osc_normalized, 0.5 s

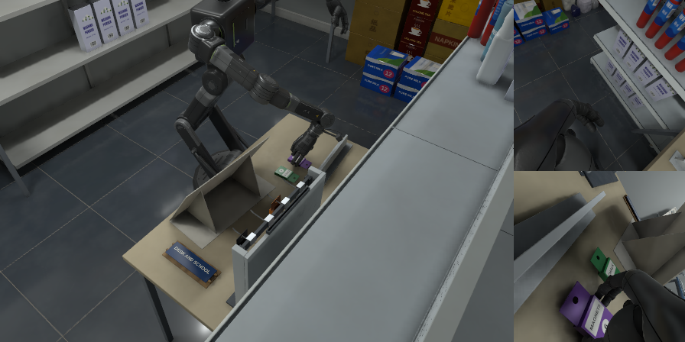R 480 -230 17, -30 4 -95, -15 -99 1, 49, tips 15 15 124, 24 80 125, 7 78 125, -10 40 66, -22 39 59. L 419 335 371, 26 -68 -69, -42 -72 55, 63, tips 15 -7 124, 24 -86 126, 6 -85 125, -10 -40 66, -21 -39 60. Base. Camera 903 -1482 1279, -32 62 -71, 89 45 0

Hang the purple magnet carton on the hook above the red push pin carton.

[0.000, 0.000, 0.000, 0.000, 0.000, 0.000, 0.03, 0.000, -0.015, 0.001, -0.002, -0.008, 0.001, 0.000, 0.020, 0.001, 0.000, 0.000, 0.000, 0.000, 0.000, 0.000, 0.000, 0.000, 0.000, 0.000, 0.000, 0.000, -0.32, 0.000, 0.000, 0.000, 0.000, 0.000, 0.000, 0.000, 0.000, 0.000, 0.000, 0.000, 0.000, 0.000, 0.000, 0.000, 0.000, 0.000, 0.000]
